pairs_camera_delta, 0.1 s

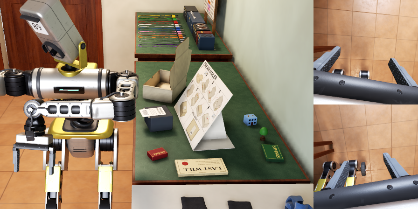R -616 179 1336, 0 96 26, -99 5 -16, 76. L -414 219 1284, -6 99 10, -99 -7 9, 110. Base. Camera 915, 3 -90 -44

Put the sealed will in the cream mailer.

R: position x=+0 y=-1 z=+0 rotation rx=-0.1 ry=+0.0 rz=+0.0 | L: position x=+0 y=-1 z=+0 rotation rx=-0.1 ry=+0.0 rz=+0.0 | base forward=+5 left=+0 turn_left=+0.0
